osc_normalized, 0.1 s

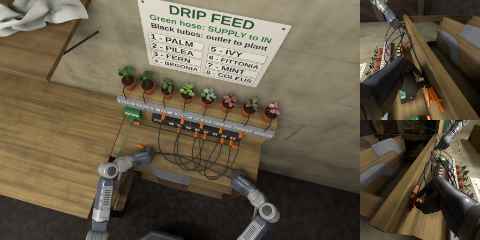R 616 -276 800, 80 0 -61, -1 100 0, 2, tips 13 34 124, 16 59 126, 6 43 74, -10 40 66, -21 39 60. L 618 177 795, 79 0 -61, -1 100 0, 0, tips 14 -36 124, 16 -60 125, 7 -43 74, -10 -40 66, -21 -39 60. Base. Camera 345 -47 1985, 36 9 -93, 25 -97 1

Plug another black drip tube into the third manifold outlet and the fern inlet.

[0.002, -0.006, 0.021, 0.000, 0.000, 0.000, 0.97, 0.000, 0.000, 0.000, 0.000, 0.000, 0.000, 0.000, 0.000, 0.000, 0.000, 0.000, 0.000, 0.000, 0.000, 0.000, 0.008, 0.000, 0.025, 0.000, 0.000, 0.000, 1.00, 0.006, -0.036, -0.019, 0.006, 0.036, -0.013, 0.000, 0.000, 0.000, 0.000, 0.000, 0.000, 0.006, -0.001, -0.001, 0.000, 0.000, 0.000]
